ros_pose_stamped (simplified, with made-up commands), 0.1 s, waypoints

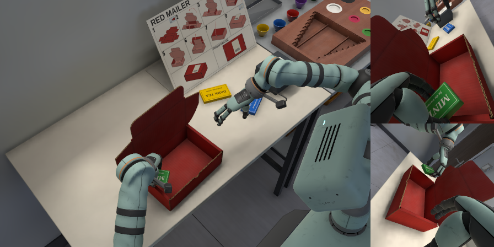R 474 -180 153, 11 4 -99, 46 89 9, 72, tips 13 -3 105, 18 82 105, 4 82 105. L 517 102 116, 0 1 -100, -56 83 1, 41, tips 13 -12 104, 18 -66 105, 4 -66 105. Base. Camera 55 438 1116, 42 -42 -80, -72 -70 -1
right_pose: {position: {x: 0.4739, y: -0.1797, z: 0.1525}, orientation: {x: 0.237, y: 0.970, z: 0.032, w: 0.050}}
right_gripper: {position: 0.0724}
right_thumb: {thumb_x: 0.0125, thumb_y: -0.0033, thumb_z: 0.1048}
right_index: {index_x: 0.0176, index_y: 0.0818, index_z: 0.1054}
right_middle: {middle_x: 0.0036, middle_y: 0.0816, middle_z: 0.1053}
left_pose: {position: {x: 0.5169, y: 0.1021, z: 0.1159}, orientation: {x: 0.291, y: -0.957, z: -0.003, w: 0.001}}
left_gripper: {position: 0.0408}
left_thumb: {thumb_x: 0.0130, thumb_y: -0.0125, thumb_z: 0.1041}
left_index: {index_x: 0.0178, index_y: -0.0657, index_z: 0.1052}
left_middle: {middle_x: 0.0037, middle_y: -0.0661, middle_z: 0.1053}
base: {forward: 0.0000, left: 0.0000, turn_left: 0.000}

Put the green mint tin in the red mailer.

right_pose: {position: {x: 0.4740, y: -0.1794, z: 0.1524}, orientation: {x: 0.238, y: 0.970, z: 0.031, w: 0.049}}
right_gripper: {position: 0.0718}
right_thumb: {thumb_x: 0.0126, thumb_y: -0.0033, thumb_z: 0.1048}
right_index: {index_x: 0.0176, index_y: 0.0820, index_z: 0.1054}
right_middle: {middle_x: 0.0037, middle_y: 0.0808, middle_z: 0.1053}
left_pose: {position: {x: 0.5155, y: 0.0480, z: 0.1163}, orientation: {x: 0.181, y: -0.984, z: 0.000, w: -0.001}}
left_gripper: {position: 0.0268}
left_thumb: {thumb_x: 0.0137, thumb_y: -0.0250, thumb_z: 0.1022}
left_index: {index_x: 0.0170, index_y: -0.0572, index_z: 0.1041}
left_middle: {middle_x: 0.0038, middle_y: -0.0607, middle_z: 0.1043}
base: {forward: -0.0007, left: 0.0000, turn_left: 0.000}
